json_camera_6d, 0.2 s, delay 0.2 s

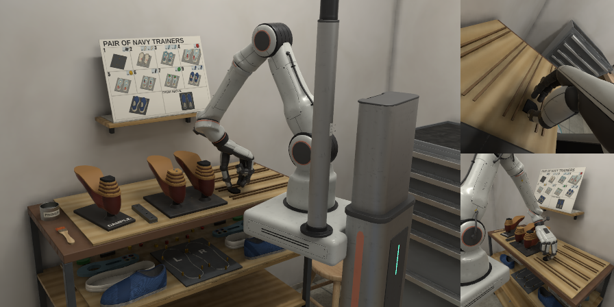R 19 114 1948, 0 97 26, 84 -14 52, 32, tips 21 40 177, 33 93 178, 9 93 178, -14 57 94, -30 56 85. Base. Camera 717, 0 -96 -29
{"arm": {"position": [0.019, 0.114, 1.948], "rotation": [-0.541, -0.217, 0.813, 0.841, -0.136, 0.523], "gripper": 0.032, "thumb": [0.021, 0.040, 0.177], "index": [0.033, 0.093, 0.178], "middle": [0.009, 0.093, 0.178], "ring": [-0.014, 0.057, 0.094], "little": [-0.030, 0.056, 0.085]}, "base": [0.000, 0.000, 0.000]}

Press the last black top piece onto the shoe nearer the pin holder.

{"arm": {"position": [0.019, 0.127, 1.952], "rotation": [-0.541, -0.218, 0.812, 0.841, -0.136, 0.524], "gripper": 0.022, "thumb": [0.021, 0.045, 0.177], "index": [0.033, 0.088, 0.178], "middle": [0.009, 0.088, 0.178], "ring": [-0.014, 0.057, 0.094], "little": [-0.030, 0.055, 0.085]}, "base": [0.000, 0.000, 0.000]}
